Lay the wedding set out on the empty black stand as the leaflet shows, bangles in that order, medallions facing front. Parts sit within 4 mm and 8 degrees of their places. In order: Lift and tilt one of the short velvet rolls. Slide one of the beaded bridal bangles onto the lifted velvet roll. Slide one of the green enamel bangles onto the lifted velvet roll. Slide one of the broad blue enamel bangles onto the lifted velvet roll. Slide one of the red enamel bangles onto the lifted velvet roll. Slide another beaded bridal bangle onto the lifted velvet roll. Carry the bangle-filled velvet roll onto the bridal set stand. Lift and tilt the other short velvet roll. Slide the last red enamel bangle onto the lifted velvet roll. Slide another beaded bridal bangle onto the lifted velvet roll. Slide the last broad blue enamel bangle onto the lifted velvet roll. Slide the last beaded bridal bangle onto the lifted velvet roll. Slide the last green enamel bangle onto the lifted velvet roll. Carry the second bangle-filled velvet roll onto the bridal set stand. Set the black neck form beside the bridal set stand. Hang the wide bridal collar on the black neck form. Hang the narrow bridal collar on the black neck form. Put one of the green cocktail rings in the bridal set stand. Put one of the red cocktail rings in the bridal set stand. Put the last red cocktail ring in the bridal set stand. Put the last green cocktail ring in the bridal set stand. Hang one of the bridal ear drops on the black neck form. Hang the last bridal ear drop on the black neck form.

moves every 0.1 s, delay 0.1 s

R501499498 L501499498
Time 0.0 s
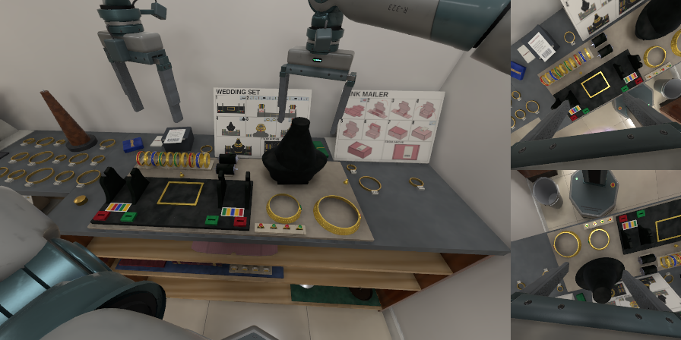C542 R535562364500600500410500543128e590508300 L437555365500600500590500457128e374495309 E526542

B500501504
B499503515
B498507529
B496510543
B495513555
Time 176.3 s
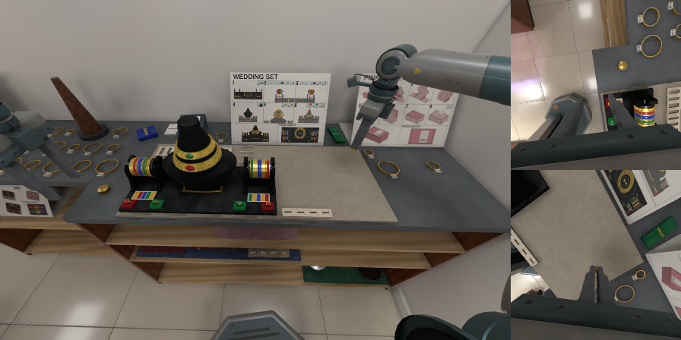C545 R585601380500600500571500570006e637530314 L381592326500600500502500600060e338542254 E494546

R458473493500524500500
R458473493500524500500
R458473493500524500500
R457473493500524501500
R457474493500524501500e473478514
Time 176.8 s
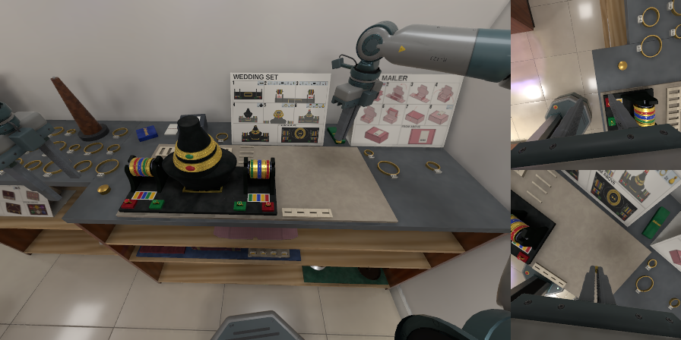C545 R567590378501600500591500541006e628521320 L381592325500600500502500600060e338542254 E494546

R457475493500524501500
R457475493500524500500
R457476493500524500500
R456476493500524500500
R456476493500524501500
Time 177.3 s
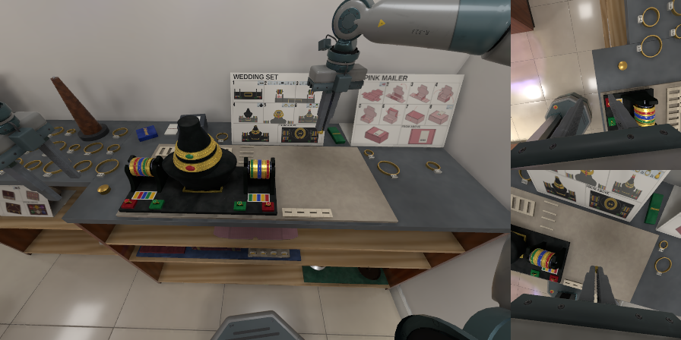C545 R548579375500600500600500506006e615512325 L381592325500600500502500600060e338542254 E494546

R456476493500524501500
R456477493500524501500e463477509
R456478493500524500500
R456478493500524500500
R456478492500524500500
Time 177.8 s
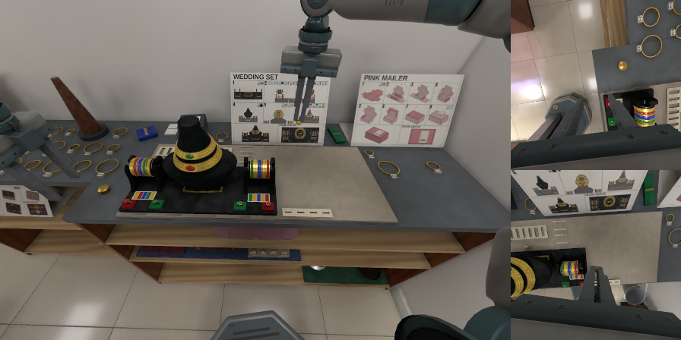C545 R528570372500600500596500471006e600502328 L381592325500600500502500600060e338542254 E494546

R456478493500524501500
R456479493500523501500
R455480493500523501500
R455481492500524500500
R455482492500524500500
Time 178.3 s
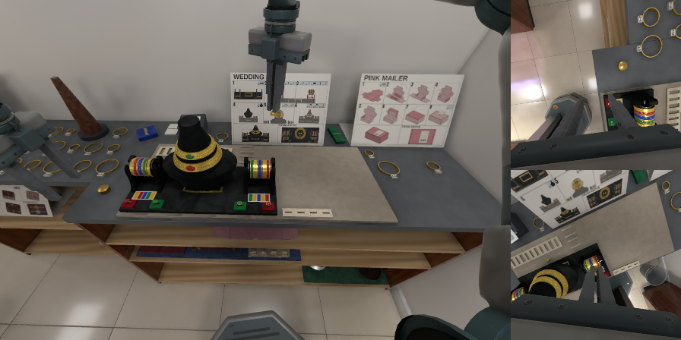C545 R509561370500600500579500439006e583494329 L381592325500600500502500600060e338542254 E494546

R455482492500524500500
R455482493500524500500
R454483493500524500500
R454485492500524501500e451488494
R453487492501524501500
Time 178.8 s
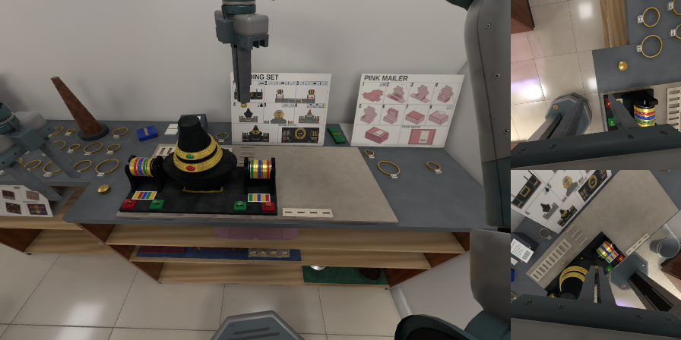C545 R489554367500600499553499415006e563487328 L381592325500600500502500600060e338542254 E494546

R453489492501524501500
R452491492501523500500
R452496493500523500500
R454503493500523500500
R463514494500522501500
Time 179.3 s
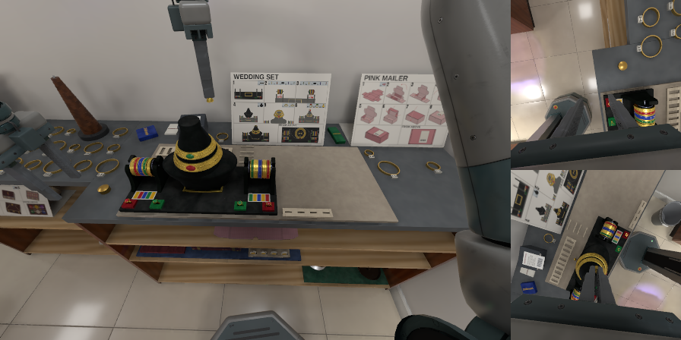C545 R468550364500600500520500402006e542485324 L381592326500600500502500600060e339542254 E494546

R474522495501519501500
R487523497500513501507
R495519497
R500512498500502500500
hold
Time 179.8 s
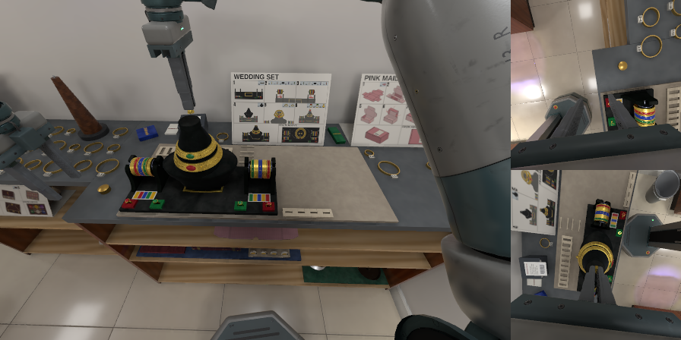C545 R459558363500600500499500400006e536488324 L382592325500600500502500600060e339542254 E494546

hold
hold
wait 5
R502499499
R503499499 L502498499
R504499499
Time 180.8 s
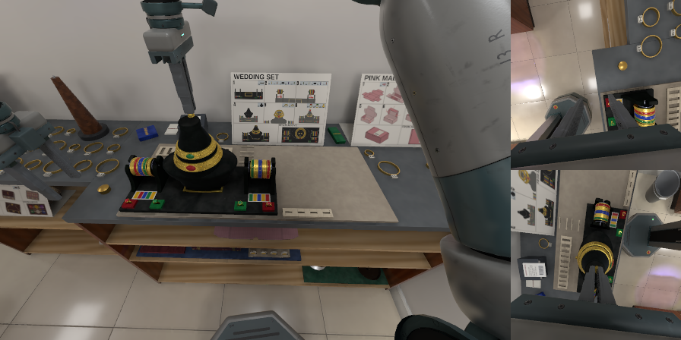C545 R459559363500600500499500400006e536488324 L381592325500600500502500600060e339542254 E494546

hold
L502499499
hold
hold
hold
R501503500500500500490
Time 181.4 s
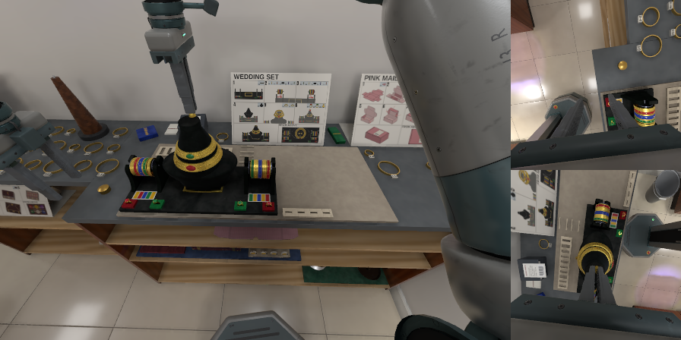C545 R460559363500600500499500400006e537488324 L382592325500600500502500600060e339542254 E494546

R500506500
R500509500
R500508500
R501505500
R502502499501501501516
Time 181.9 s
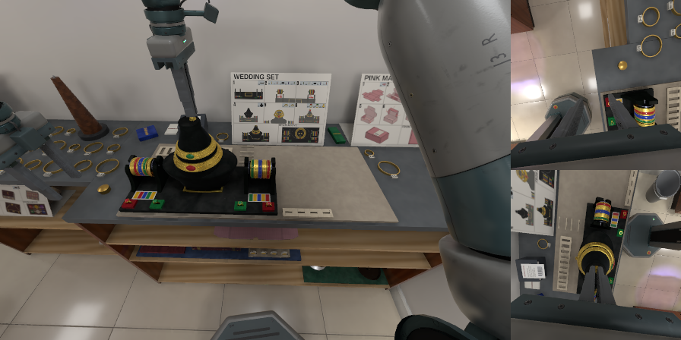C545 R459563363500600500499500400006e536489325 L382592325500600500502500600060e339542254 E494546

hold
hold
R501498499500500500500
hold
hold
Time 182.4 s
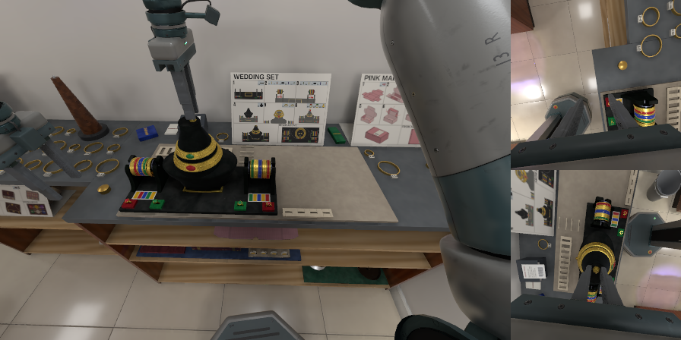C545 R459563363500600500498500400022e536489325 L382592325500600500502500600060e339542254 E494546

hold
hold
R502492499 L504498505500501499500
R502484499 L508499513499502499500
R505479498 L516500528498505497500
R512479497 L523501541497507496500
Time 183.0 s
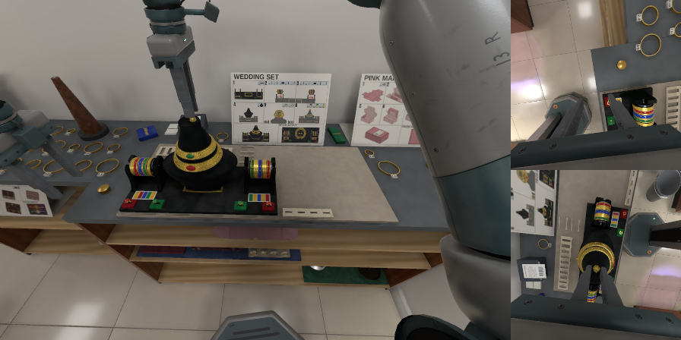C545 R459560363500600500498500400022e537488325 L383592328501600499503501600060e340541259 E494546

R528483495 L530502551497508495500
R545488493500500500538 L534503555497509494497
R560492490 L537503556498509493500e530497558
R568495488 L539504555498510493497
R570497486 L540506554499510493500
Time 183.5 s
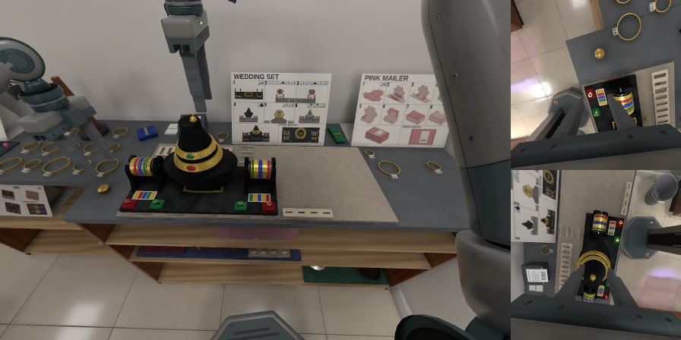C545 R475554361500600501498501400060e555481322 L396594350510599493516505599054e351540283 E494546

R571498486 L541507553499510493497
R571499487 L543509552499509493500
R571500487 L545511551499509493497
R572501487e562500485 L548514548499509493500
R572501487 L549517544499510493497
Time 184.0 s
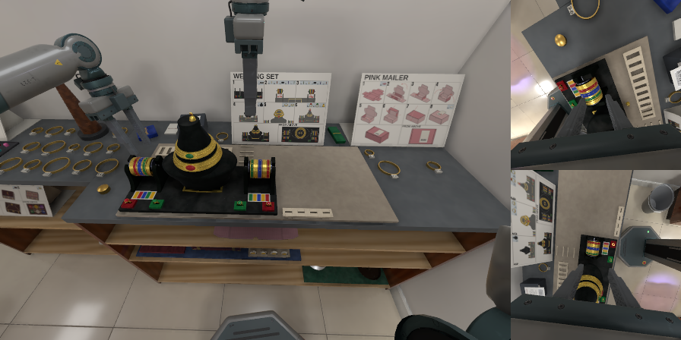C545 R504554356499600501498501400060e584478317 L413597373519597488531506595048e369542305 E494546

R569501488 L551521539500510493500
R564501488 L552526533500509492497
R551501491 L552533526500509492500
R535501493 L549540517500509492497
R519500495 L541543508500508493500
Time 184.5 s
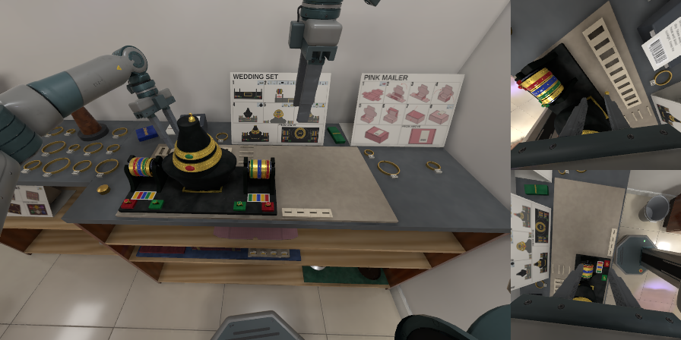C545 R531555352499600501498501400060e606481309 L434608389528594482544503590039e388551321 E494546

L531542500500507494497
R501499498 L520534496
L512524494501502497497
L505512496
L502505497501500499497
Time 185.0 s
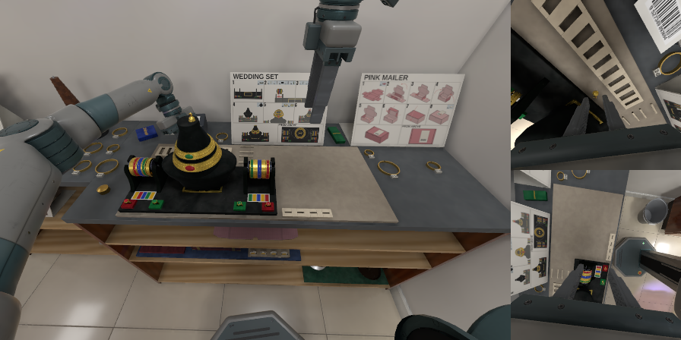C545 R534555351500600500498500400060e608482308 L445624389533592480551500586033e393560322 E494546

L501500498500500500500
L500499499500500500497
L500499499
L500499499500500500497
hold
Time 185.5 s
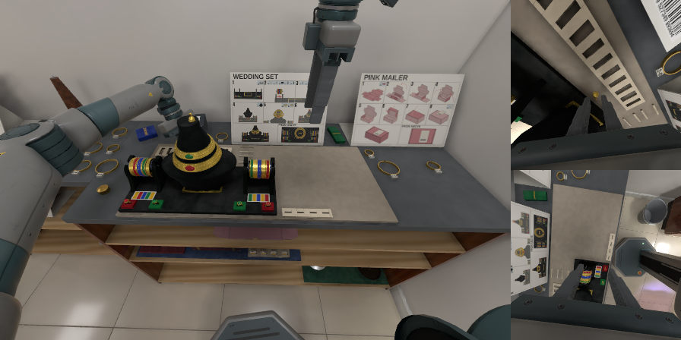C545 R534555351500600500498500400060e608482308 L446625389534592480551500586024e393560322 E494546

hold
R499499499 L499499498
hold
hold
R499499498
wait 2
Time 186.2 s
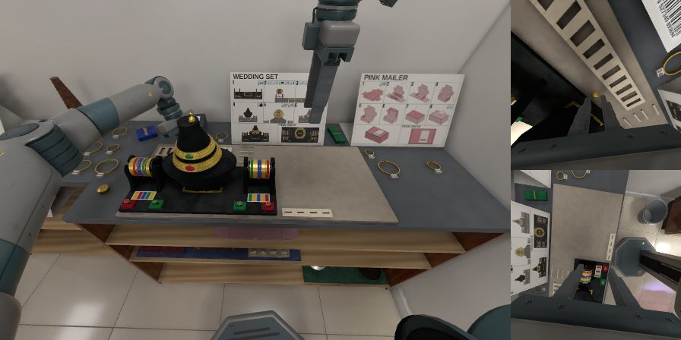C545 R533555351500600500498500400060e608482308 L445625389534592480551500586024e392560322 E494546

L501502498
L502506498
L503509497
L503509497500500501500
L503506497
hold
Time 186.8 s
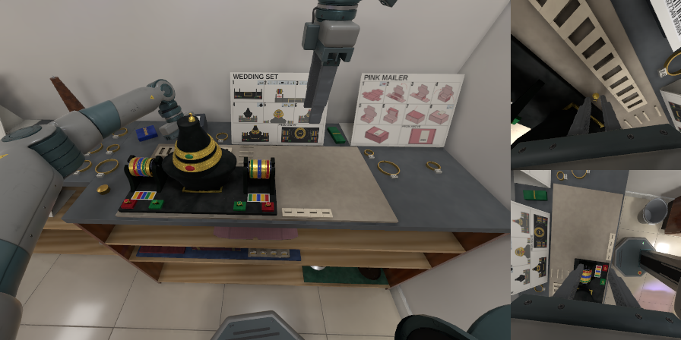C545 R533555351500600500498500400060e608482308 L446628388533592480552500586024e393562322 E494546

hold
hold
L499499499500500500497
hold
L500499499500500500497
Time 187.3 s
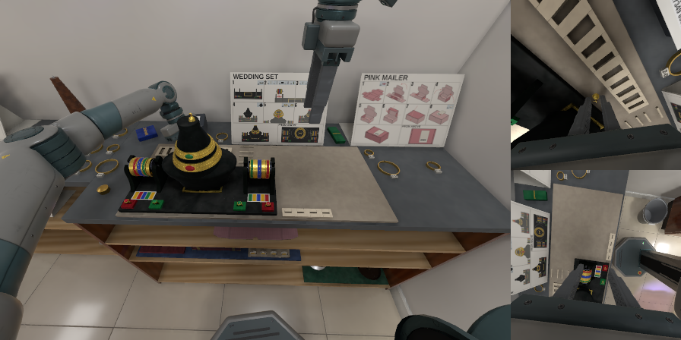C545 R533555351500600500498500400060e608482308 L446628388533592480551501586021e393562322 E494546

hold
L500499498501500500497
hold
L499499499500500500497
L500499499
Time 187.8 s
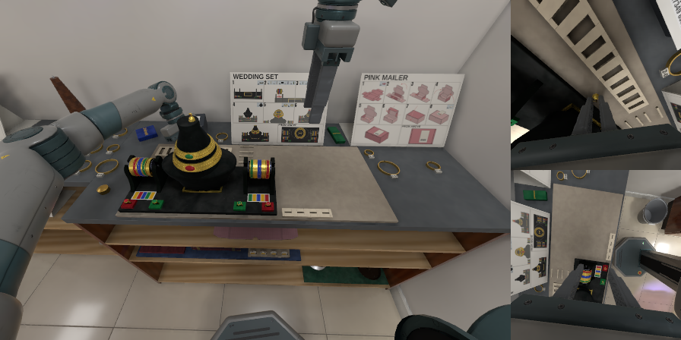C545 R533555351500600500498500400060e608482308 L446628388533592480551500586012e392562322 E494546

L501499499500500500497
hold
L500499499500500500497
hold
hold
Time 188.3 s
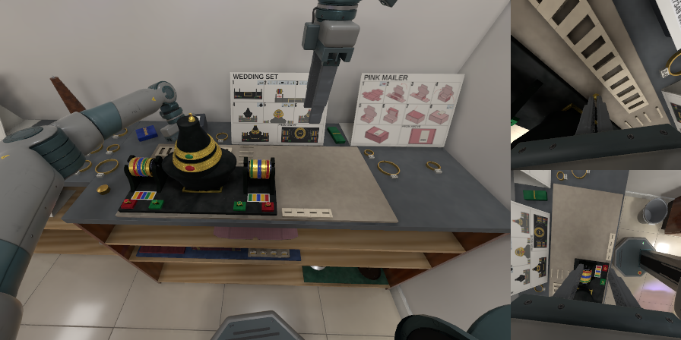C545 R533555351500600500498500400060e608482308 L446628388533592480552500586006e393562322 E494546

hold
L499496499
L497491500500499500507
L495485502499495502500
L495482503497489505500
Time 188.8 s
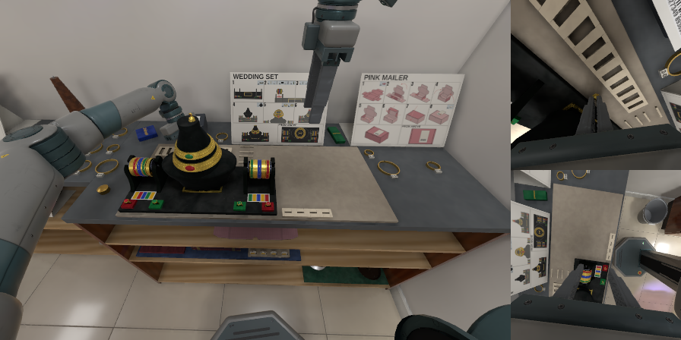C545 R533555351500600500498500400060e608482308 L446626388533592480550501587006e393561322 E494546

L497480503496483507500
L498480503495480509500
L499480502495479509500
L499479502495478509500
L499479502495478509500e508481504
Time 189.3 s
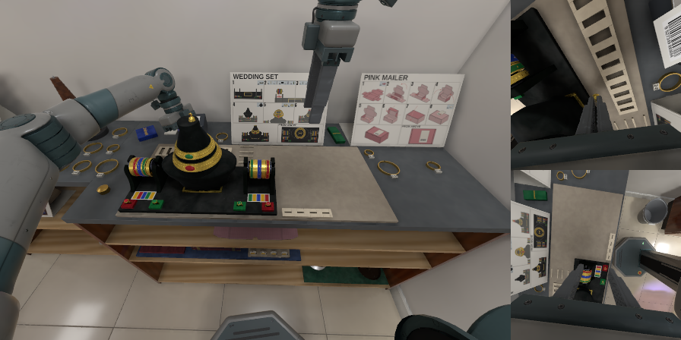C545 R533555351500600500498500400060e608482308 L445618390527594482523512596006e394554323 E494546

L500479501496478509500
L500479501496478509500
L501480500496478509500
R500499499 L501480500497478509500
L501479500497477509500
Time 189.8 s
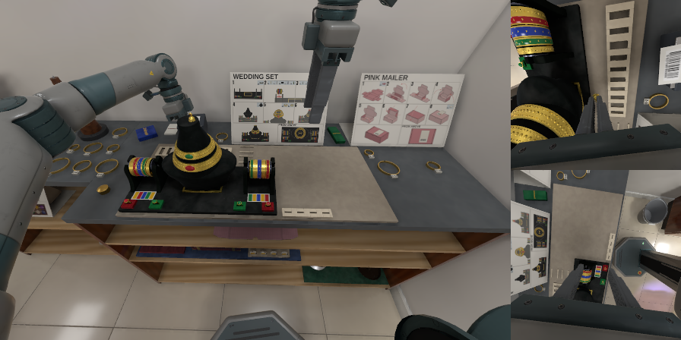C545 R533555351500600500498500400060e608482308 L445610391520597483489519597006e396546324 E494546

L501479499497477508500
L501479499498477508500
L501480498498478508500
L501480498498477508500
L501479497498477508500
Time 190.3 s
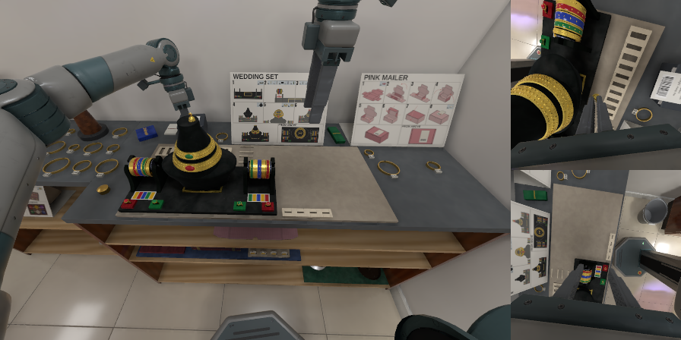C545 R533555351500600500498500400060e608482308 L445601391513598486454519587006e398539325 E494546

L502479497499477508500
L502479497499477508500
L502480496500477508500
L501480496500477508500
L501480495500477508500
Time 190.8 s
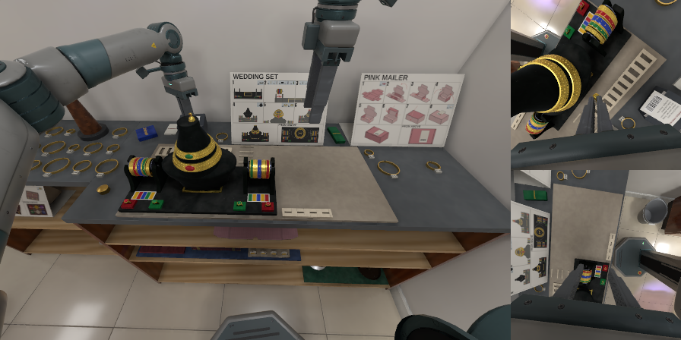C545 R533555351500600500498500400060e607482308 L446593390506599488426513566006e400532324 E494546

L501480495500477507500
L502480494501477507500
L502480494501477507500
L502480493502477507500
L502480493502477507500
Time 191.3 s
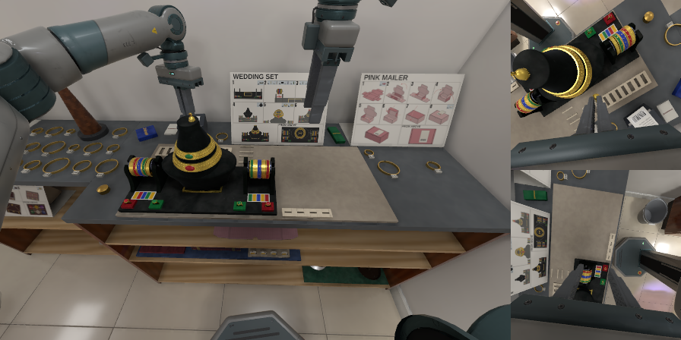C545 R533555351500600500498500400060e607482308 L446585389499599490407503536006e401525323 E494546

L502480493502477507500
L502481493502477507500e509482498
L502481492502477507500
L501481491503477507500
L501481491503477507500
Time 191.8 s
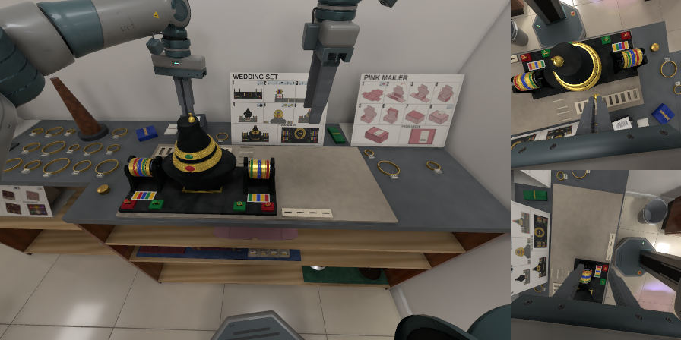C545 R533555351500600500498500400060e607482308 L447577386492599491400492503006e403517322 E494546

L501481491504477507500
L502481490504477506500
L502482490505477506500
L502482489505477506500
L502482489505477506500
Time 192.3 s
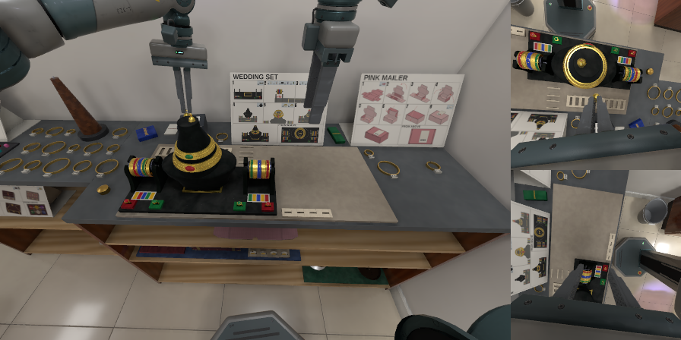C545 R533555351500600500498500400060e607482308 L448570382485599494407484468006e405511320 E494546

L502482488505477506500
L502483488505477506500
L502483488506477506500e508482494
L502484487506477506500e511475490
L502483486507478506500e511473489
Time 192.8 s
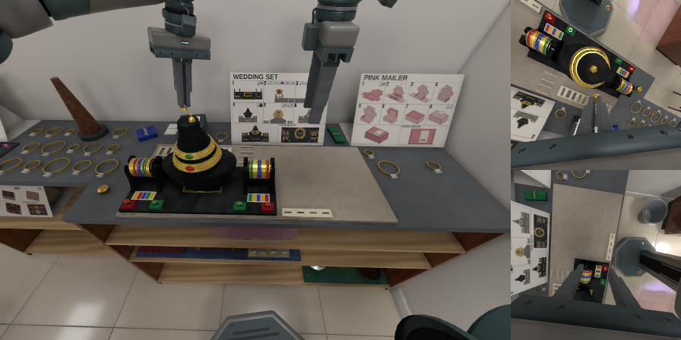C545 R533555351500600500498500400060e607482308 L449563378478597496425480437006e408502317 E494546

L502484485507478505500e509477490
L502485485507478505500
L501486485508477505500
L501487485508477505500
L502487484508477505500
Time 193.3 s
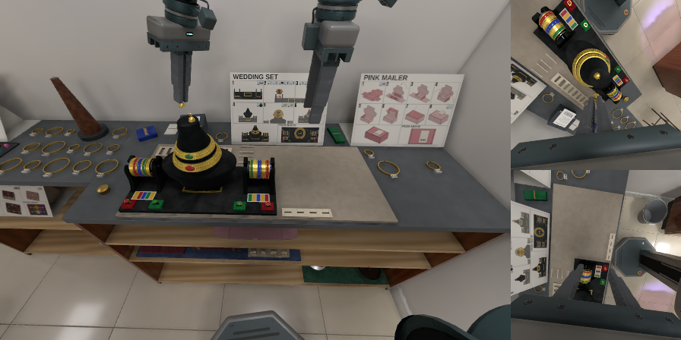C545 R533555351500600500498500400060e607482308 L450556372471596498452484414006e410493312 E494546

L502488482508478505500
L502491481509478505500
L502495481509478505500
L502501483509479505500
L501508486509479504500
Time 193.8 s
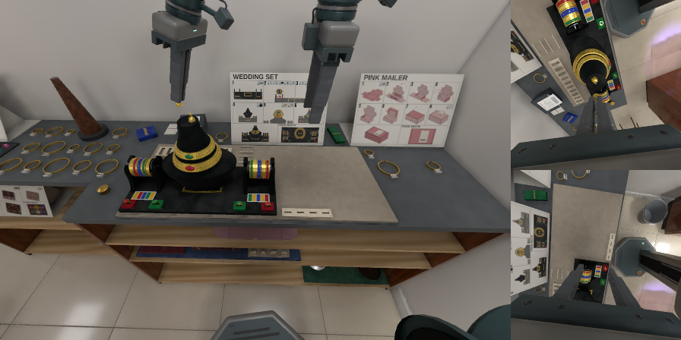C545 R533555351500600500498500400060e607482309 L451554365464593500483493402006e412486308 E494546

L500513491508483503500
L500515495
L500513498
hold
L499503499500500500500
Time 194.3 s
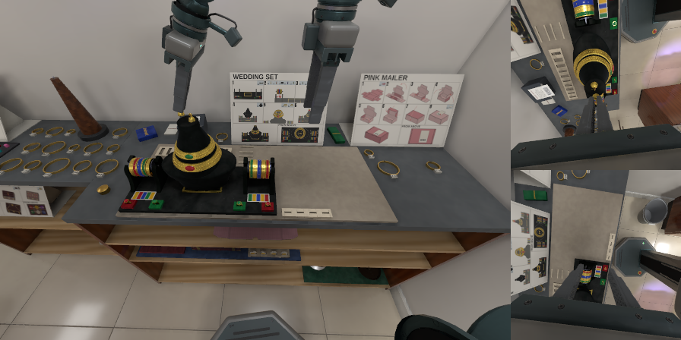C545 R533555351500600500498500400060e607482309 L452559363462592501498500400006e412486308 E494546

hold
hold
L500502498500500500490
L500506498
L500508498500500501500
L500508498
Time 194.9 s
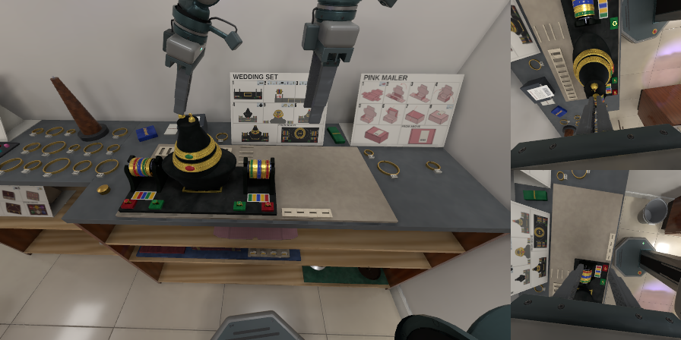C545 R533555351500600500498500400060e607482309 L452561363461592501498500400006e412487309 E494546

L500505498
L499502498500500500516
hold
hold
hold
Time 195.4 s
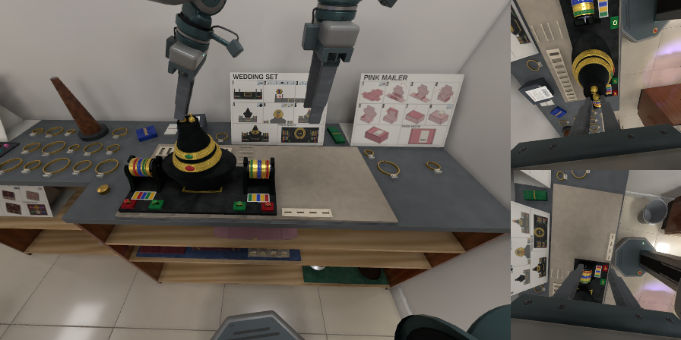C545 R533555351500600500498500400060e607482309 L452562363461592501498500400022e412487309 E494546

hold
L500499499
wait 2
L499493499
L499486499
L497479498500500499500
L493476497500500497500
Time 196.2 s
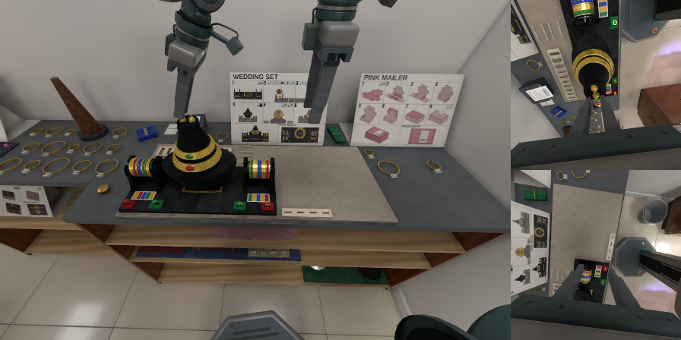C545 R533555351500600500498500400060e607482309 L452560363461592500498500400022e413486308 E494546

L480476494500500494500
L466478491500500490538
L453481488500500487500
L445483486500500485500e436508468
L442485486500500484500e435513466
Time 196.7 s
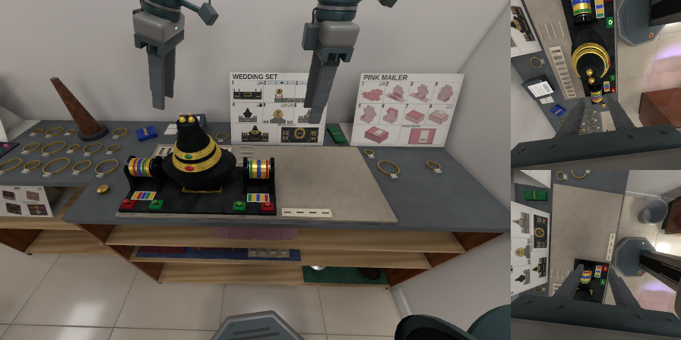C545 R533555351500600500498500400060e607482309 L440551360472596501498500400060e394486299 E494546

L442487486499500484500e438517466
L445488487499500484500e444520468
L449490487499500486500
L461492490500500489500
L473494493500500493500
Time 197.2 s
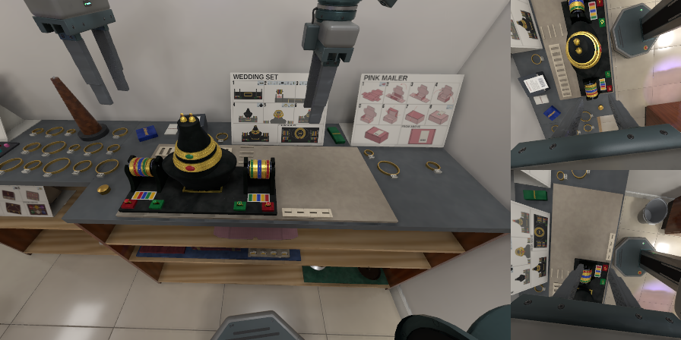C545 R533555351500600500498500400060e608482309 L417546355495600500498500400060e371493284 E494546

L487496495
L495498497
L500499498500500500500
hold
hold
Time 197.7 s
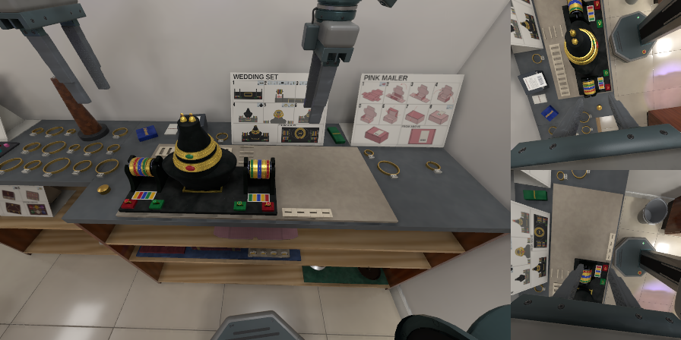C545 R533555351500600500498500400060e608482309 L411545354500600500498500400060e368495282 E494546

L500499499
hold
hold
hold
hold
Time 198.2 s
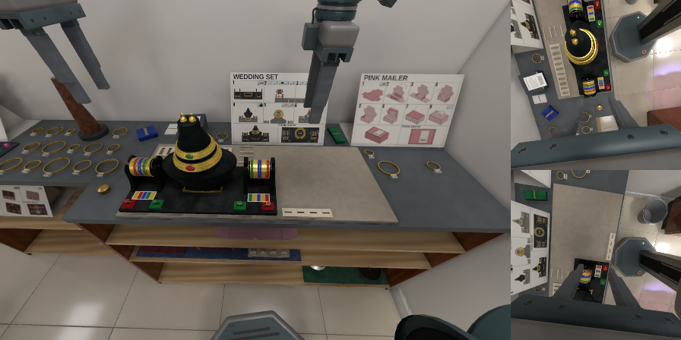C545 R533555351500600500498500400060e608482309 L411545354500600500498500400060e368495282 E494546

hold
hold
hold
hold
hold
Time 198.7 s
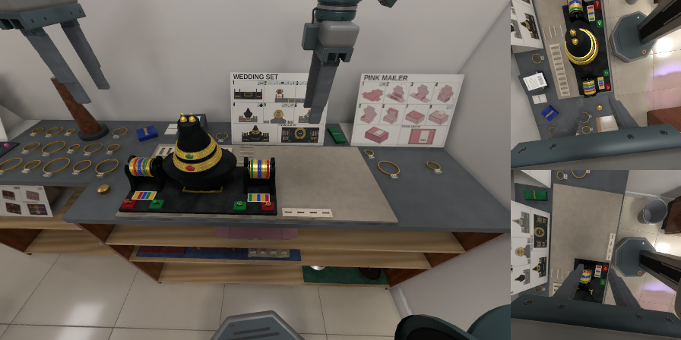C545 R533555351500600500498500400060e608482309 L411545354500600500498500400060e368495282 E494546

done
